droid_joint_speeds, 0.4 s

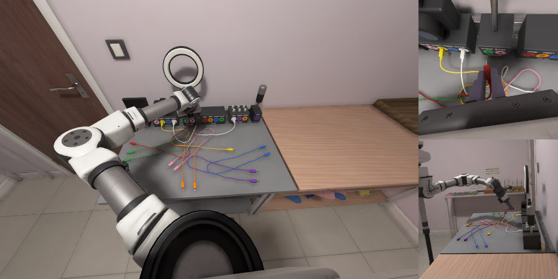R joints -53 98 94 102 114 72 -70, 862 54 928, 51 15 -85, 28 -96 0, 12. Torso joints 621. Base. Camera 249 -8 1411, 67 -6 -74, -9 -100 0

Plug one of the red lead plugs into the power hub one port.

[0.31, -0.16, 0.13, -0.14, 0.11, -0.23, 0.29, 1.00, 0.000, 0.000, 0.000, 0.000]
